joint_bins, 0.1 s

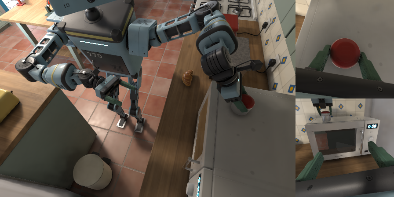R joints 104 2 -91 102 3 -20 -106, 386 277 285, 18 98 -4, 97 -17 19, 98. L joints 31 119 -11 94 -105 89 85, 335 725 341, 2 68 -74, 100 -4 0, 61. Torso joints 478. Camera 733 506 831, -53 -20 -82, -29 96 -4

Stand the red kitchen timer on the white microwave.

128 128 128 129 128 128 128 227 128 128 128 129 128 128 128 198 128
